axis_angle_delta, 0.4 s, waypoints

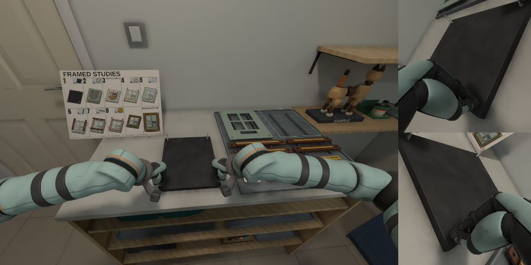R 483 -108 37, 1 0 -100, 90 43 1, 0, tips 11 37 102, 18 37 103, 5 40 106. L 483 76 37, 0 1 -100, -90 43 0, 0, tips 11 -39 102, 17 -37 104, 5 -40 105. Base. Head -6 27. Camera 188 -9 471, 78 -9 -62, -10 -100 2

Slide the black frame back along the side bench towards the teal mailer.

right position: -0.1 0.3 0.1; rotation: 0.68 0.56 0.47 0.4; thumb: 0.2 -0.7 0.0; index: 0.0 1.2 0.1; middle: -0.2 1.0 -0.1
left position: -0.1 -0.3 0.1; rotation: -0.51 0.60 -0.62 0.4; thumb: 0.2 0.8 0.1; index: 0.1 -1.2 0.2; middle: -0.1 -0.9 0.0
base: 0.0 0.0 0.0
